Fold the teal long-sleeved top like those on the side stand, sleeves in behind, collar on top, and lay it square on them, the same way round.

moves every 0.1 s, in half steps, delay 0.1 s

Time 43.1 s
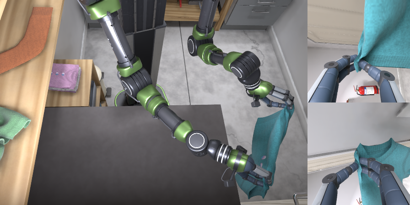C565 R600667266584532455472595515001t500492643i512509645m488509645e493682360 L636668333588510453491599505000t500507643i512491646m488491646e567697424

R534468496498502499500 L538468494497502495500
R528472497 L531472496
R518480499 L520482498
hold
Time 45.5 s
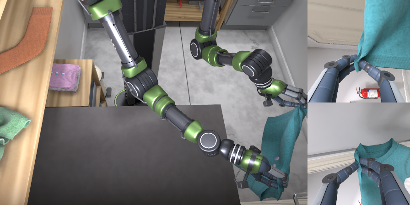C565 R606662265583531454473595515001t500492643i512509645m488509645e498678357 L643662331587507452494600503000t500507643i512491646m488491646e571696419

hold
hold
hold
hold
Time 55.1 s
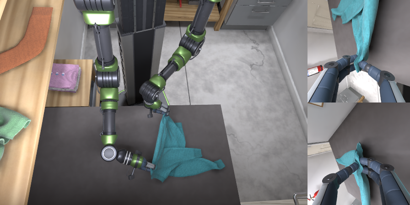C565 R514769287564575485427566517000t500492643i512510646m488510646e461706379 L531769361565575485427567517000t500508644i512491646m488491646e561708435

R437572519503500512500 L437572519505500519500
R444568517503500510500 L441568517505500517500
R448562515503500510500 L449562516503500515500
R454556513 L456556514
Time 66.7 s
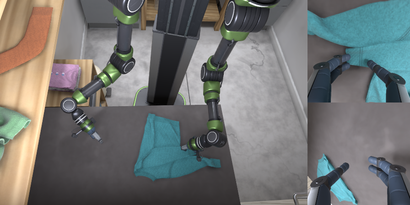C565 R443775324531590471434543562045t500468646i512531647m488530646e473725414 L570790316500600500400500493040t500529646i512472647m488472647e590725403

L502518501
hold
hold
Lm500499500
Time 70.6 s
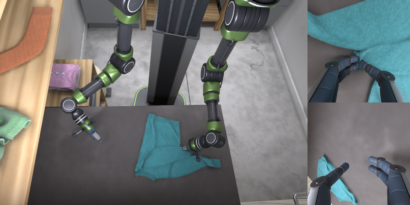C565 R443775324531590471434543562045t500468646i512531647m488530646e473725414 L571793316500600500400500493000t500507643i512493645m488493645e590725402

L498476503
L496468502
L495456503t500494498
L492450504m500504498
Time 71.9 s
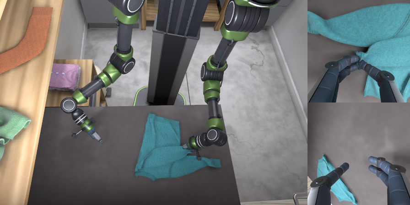C565 R443775324531590471434543562045t500468646i512531647m488530646e473725414 L569783316500600500400500493000t500506643i512493646m488493645e590725404

L481460511499504512500
L474452513500504513500
L469444516500504516500
L462436519499506517500
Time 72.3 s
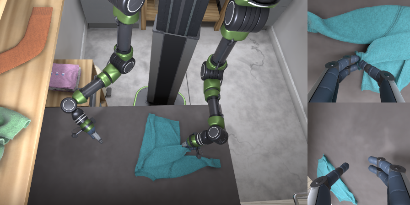C565 R443775325531590471434543562045t500468646i512531647m488530646e473725414 L566778317495600499400495495000t500506643i512493646m488493645e590725405

L457432519500506520500
L451430523500508520500
L446430524501508521500
L442432525501508521500
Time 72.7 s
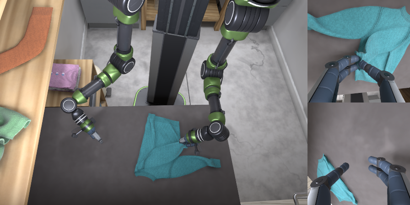C565 R443775324531590471434543562045t500468646i512531647m488530646e473725414 L559768320485599499401485498000t500507643i512493646m488493645e590725407

L440432524501508521500
L436434526501508521500
L433434526501508521500
L429438526501508521500
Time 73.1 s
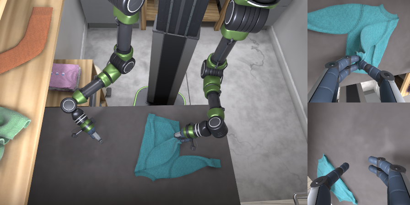C565 R443775324531590471434543562045t500468646i512531647m488530646e473725414 L550757323475597500403475502000t500507643i512493646m488493645e590725407

L427440529501510521500
L425446527501510521500
L422452528501510518500
L421460529502510517500
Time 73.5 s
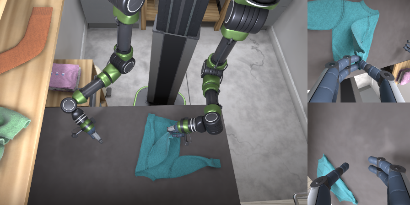C565 R443775324531590471434543562045t500468646i512531647m488530646e473725414 L538748327464593502407464506000t500507643i512493645m488493645e590725407

L418468530502510514500
L418474530502510514500
L417476528501510511500
L415478530501510511500
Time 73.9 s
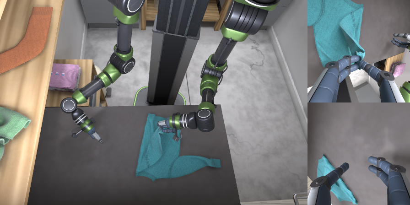C565 R443775324531590471434543562045t500468646i512531647m488530646e473725414 L525742331457590505410457511000t500507643i512493645m488493645e590725405

L415480530503510510500
L421484529501508508500
L426488526501508508500
L436490523501508506500
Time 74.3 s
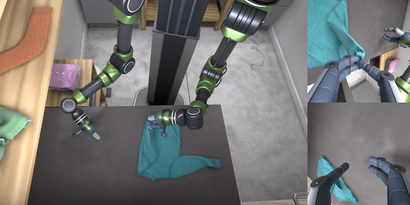C565 R442775324531590471434543562045t500468646i512531647m488530646e473725414 L510739336453588508413452515000t500507643i512493645m488493645e589725402

L441492520501508506500
L452496518500506503500
L460496515500504503500
L476498511
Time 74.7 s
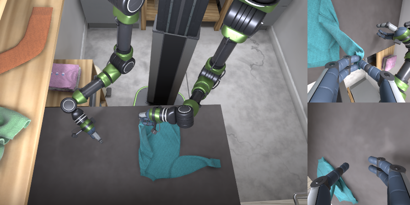C565 R442775324531590471434543562045t500468646i512531647m488530646e473725414 L502738339452587510415450518000t500507643i512493645m488493645e587725400

R502498501 L487498507
hold
hold
hold
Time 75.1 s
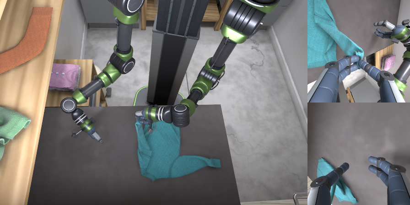C565 R442775324531590471434543562045t500468646i512531647m488530646e473725414 L498738340451587511416450519000t500507643i512493645m488493645e586725399

hold
R496496499502496501500 L495498496
R488492496502492504500 L486500492
R479490491503488505500 L477500484499502502500
R474488487503486505500 L469500481
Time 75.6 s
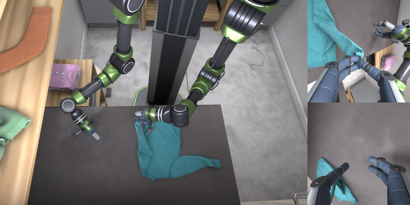C565 R441775324531591472432542560045t500468646i512531647m488530646e471724412 L497738339451586511416450519000t500507643i512493645m488493645e585725397

R470486484505482507500 L462502477500502503500
R465484483505480509500 L457504477
R461480482507478511500 L451506474500500503500
R459478481507478511500 L447508476500502503500
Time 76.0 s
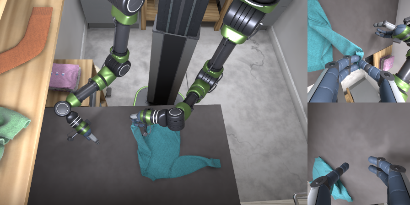C565 R437774322530592477426538556045t500468646i512531647m488530646e467723407 L492739336450586512416449520000t500507643i512493645m488493645e582725393

R456478481507480511500 L440510476
R455478480507482511500 L437514476500502503500
R456478481507486511500 L436516478500504503500
R459478481507490511500 L436518480
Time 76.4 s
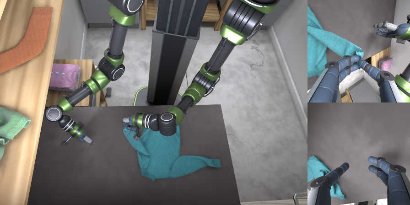C565 R430771319527595483418532548045t500468646i512531647m488530646e460720400 L483740332450586512417448520000t500507643i512493645m488493645e577723388

R461480482507494511500 L438520485500504503500
R462480483506500512500 L437522489500506503500
R464480484506506512500 L437528493500506503500
R467480484505510509500 L434532499499508502500
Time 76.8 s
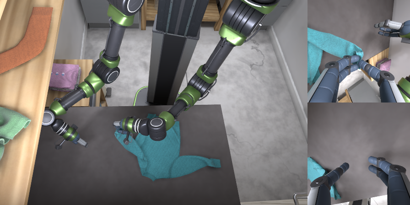C565 R423768316523597488415526546045t500468646i512531647m488530646e455717394 L473744329449585514418447522000t500507643i512493645m488493645e571721382

R468482485505514509500 L434540506499508502500
R468482485505516509500 L436544510500510500500
R471484488505516509500 L438546515500510500500
R476484489504516508500 L442548518500512500500
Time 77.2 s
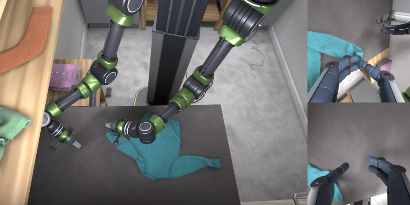C565 R418765313517598490417520552045t500468646i512531647m488530646e453716391 L462750329449585516419447526000t500507643i512493645m488493645e564718377

R479486491504516508500 L446550524499512502500
R482488494503514505500 L453550524499512502500
R485490496503512505500 L458552528497512500500
R487492497 L462552529498512499500
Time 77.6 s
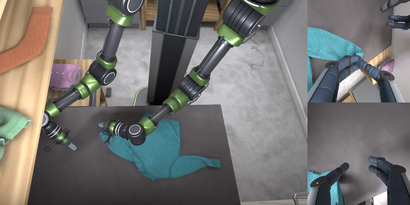C565 R413763311512599491421515560045t500468646i512531647m488530646e452715390 L452759332451585520422447532000t500507643i512493645m488493645e556714374

R490492497502506504500 L465552531497514498500
R491492498502506504500 L471550533498514496500
L480536525
hold
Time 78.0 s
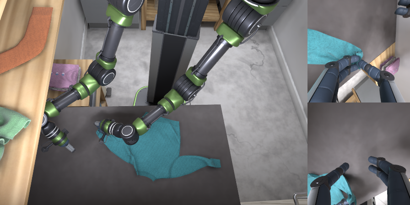C565 R412762310510599492423513563045t500468646i512531647m488530646e451715390 L447766336453585522423448537000t500507643i512493645m488493645e552711372

hold
L502500504
hold
hold
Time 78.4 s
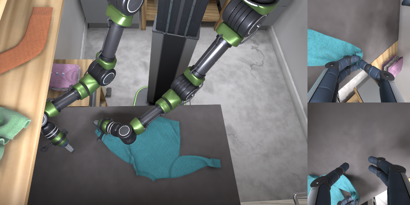C565 R411762310509599492424512564045t500468646i512531647m488530646e451715390 L445769338454586523423449539000t500507643i512493645m488493645e550710372

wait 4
L497506508
L490516513498502499500
L483528522498504499500
L479536527498506496500
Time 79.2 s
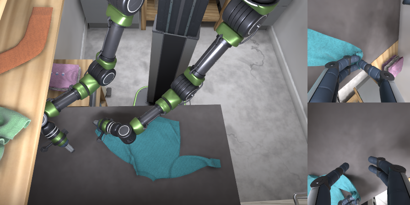C565 R411762310509599492424512564045t500468646i512531647m488530646e451715390 L445770338454586523423449539000t500507643i512493645m488493645e549710371

L476542534498508496500
L477546538498510496500
L479546540497512498500
L481544541497514498500
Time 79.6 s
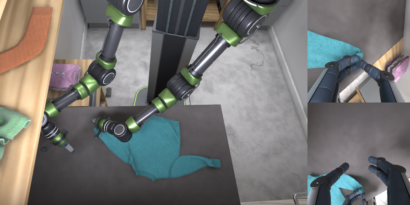C565 R411762310509599492424512564045t500468646i512531647m488530646e451715390 L441776343457587524424451543000t500506643i512493645m488493645e544706370

L486538537497514498500
L490528533497514498500
L497518523
hold
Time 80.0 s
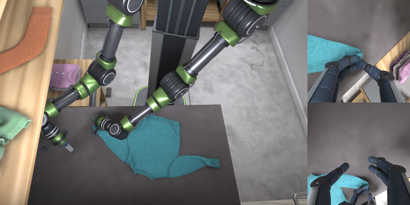C565 R411762310509599492424512564045t500468646i512531647m488530646e451715390 L438784349461588526427453550000t500506643i512493645m488493645e534697367

hold
hold
L503496502
hold
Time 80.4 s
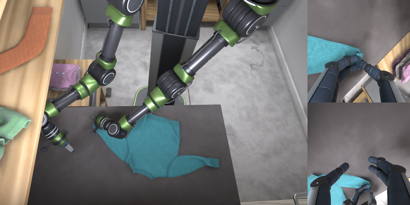C565 R411762310509599492424512564045t500468646i512531647m488530646e452715390 L437784350461588526428453551000t500506643i512493645m488493645e532696366

hold
hold
L508492499
L513486493502498501500
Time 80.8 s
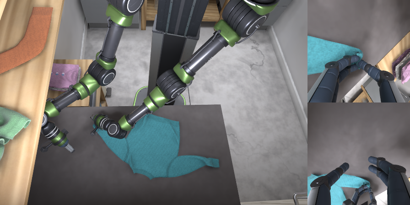C565 R411762310509599492424512564045t500468646i512531647m488530646e451715390 L437784350461588526428453551000t500506643i512493645m488493645e532695366

L521480486502496501500
L526474480
L531472476502494501500
L535468472500492503500
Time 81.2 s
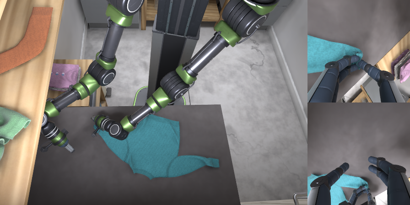C565 R411762310509599492424512564045t500468646i512531647m488530646e451715390 L439782347461588526427453549000t500506643i512493645m488493645e537701368

L540464468502492504500
L544458463502490504500
L548454462502490504500
L551452458502490501500
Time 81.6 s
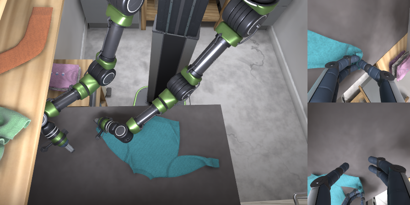C565 R411762310509599492424512564045t500468646i512531647m488530646e451715390 L445777342458587525426451546000t500506643i512493645m488493645e546707370

L551450458502490501500
L552450457502490501500
L551450458502490501500
L552448460500490500500
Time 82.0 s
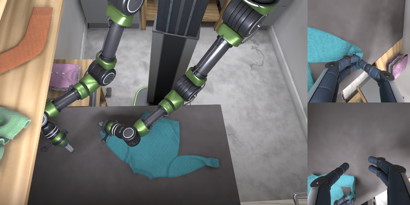C565 R411762310509599492424512564045t500468646i512531647m488530646e451715390 L453769335456587523424450541000t500506643i512493645m488493645e555713372

L551446458500488500500
L551446461500488500500
L551444461500490500500
L550444463500490500500
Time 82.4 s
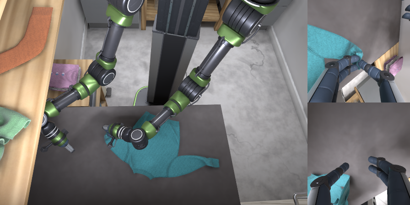C565 R411762310509599492424512564045t500468646i512531647m488530646e451715390 L460762329455587521421450536000t500506643i512493645m488493645e559715373

L550444463500490500500
L551444464500490500500
L553446465500490500500
L554446466500490500500
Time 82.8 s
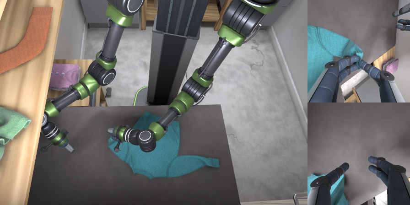C565 R411762310509599492424512564045t500468646i512531647m488530646e451715390 L467753323453587519420450532000t500506643i512493645m488493645e564716373

L555446469500488500500
L558448472498488499500
L558450475498488499500
L559454477500490497500
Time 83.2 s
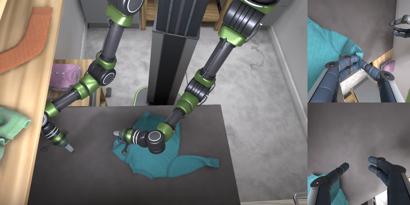C565 R411762310509599492424512564045t500468646i512531647m488530646e451715390 L475745318452587516418450527000t500506643i512493645m488493645e567717374

L556456481500492497500
L554460484500492497500
L548466487498492496500
L541470489
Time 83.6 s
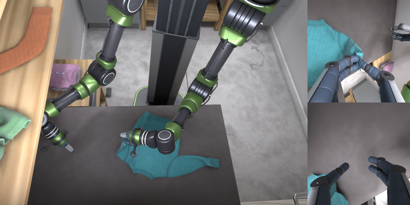C565 R411762310509599492424512564045t500468646i512531647m488530646e451715390 L484738314453587513416451523000t500506643i512493645m488493645e571718374

L535474492500494497500
L529478495
L521486496
L513492500
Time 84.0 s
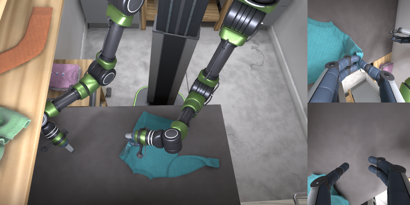C565 R411762310509599492424512564045t500468646i512531647m488530646e451715390 L490734312454588511414453520000t500506643i512493645m488493645e573719374

hold
hold
hold
hold
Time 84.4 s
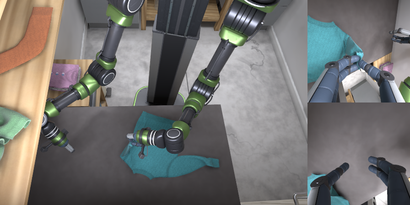C565 R411762310509599492424512564045t500468646i512531647m488530646e451715390 L491734312454588511414453520000t500506643i512493645m488493645e573719374

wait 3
L510502500498498499500
L518506499
L531512499498498496500
L542518498498496496500
L551524497499496494500
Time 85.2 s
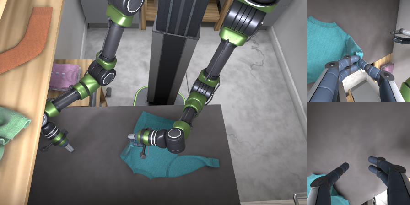C565 R411762310509599492424512564045t500468646i512531647m488530646e451715390 L494735312455589510413454519000t500506643i512493645m488493645e574720376

L555530498498496493500
L557534499499496492500
L557536499497494490500
L556538501497494490500
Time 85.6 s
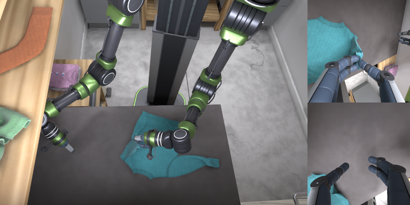C565 R411762310509599492424512564045t500468646i512531647m488530646e451715390 L501739311457590508412457518000t500506643i512493645m488493645e577721378

L556538501497494490500
L554542502499494489500
L553542501499494489500
L550542501499494489500
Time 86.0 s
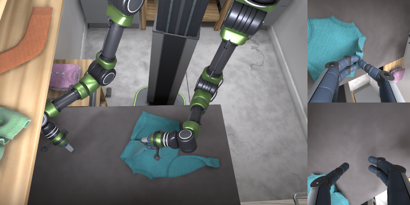C565 R411762310509599492424512564045t500468646i512531647m488530646e451715390 L509745311462592506409461515000t500506643i512493645m488493645e580722382

L544540502499494489500
L537534501497494490500
L529528502499496492500
L519518502
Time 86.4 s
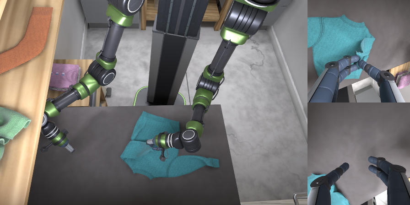C565 R411762310509599492424512564045t500468646i512531647m488530646e451715390 L516752311467594504407467513000t500506643i512493645m488493645e582723385

L512508501500498497500
hold
hold
hold
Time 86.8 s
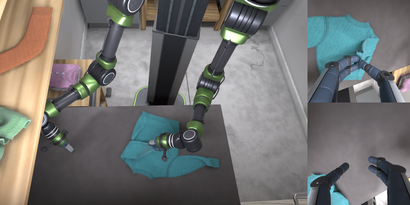C565 R411762310509599492424512564045t500468646i512531647m488530646e451715390 L518754311469595504406469511000t500506643i512493645m488493645e583723386

L510504503498500499500
L520510503498498496500
L536518506498496493500
L548524507500494490500
L555528511499492489500
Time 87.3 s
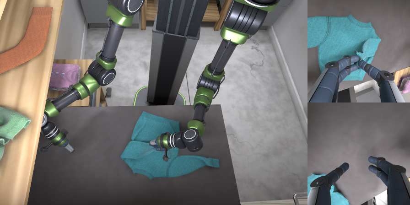C565 R411762310509599492424512564045t500468646i512531647m488530646e451715390 L521755311471596503405471511000t500506643i512493645m488493645e584724387

L560532511498490486500
L562534515498490486500
L562536515500488484500
L562538518500488484500
